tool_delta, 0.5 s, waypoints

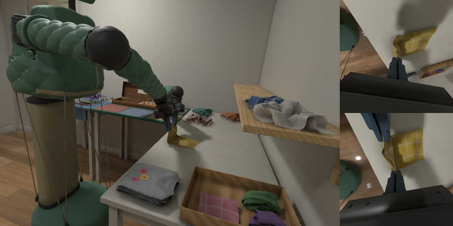R 22 346 974, 33 94 -4, 87 -32 -38, 2. L 55 341 1063, -2 85 -52, 73 -34 -59, 2. Base. Camera 1213, 2 25 97, 100 -8 0

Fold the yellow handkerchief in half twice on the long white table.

R501533502523502502503 L511534497518499483498 B500500500
